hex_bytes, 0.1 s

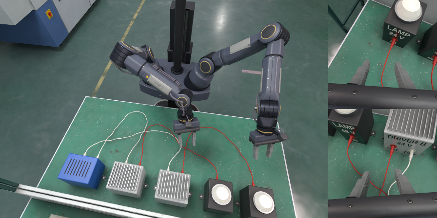R 90 781 339, 9 84 -53, -99 0 -16, 50. L 415 781 280, 8 84 -54, -99 0 -16, 50. Base. Camera 950, -2 82 57, 100 2 0

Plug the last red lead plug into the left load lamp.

8008008008008008008B38008008008008008008A8800800800
